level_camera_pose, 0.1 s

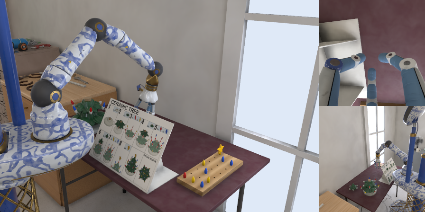R -69 603 1376, -22 98 5, 96 20 18, 30, tips 0 -23 147, 20 12 147, -20 11 147. Base. Camera 1514, 0 37 93, 100 -1 0
R483651594478598505596520518030t500500500i500500500m500500500 B500500500

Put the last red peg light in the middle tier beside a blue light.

R492653585479598505597520516030i501500500
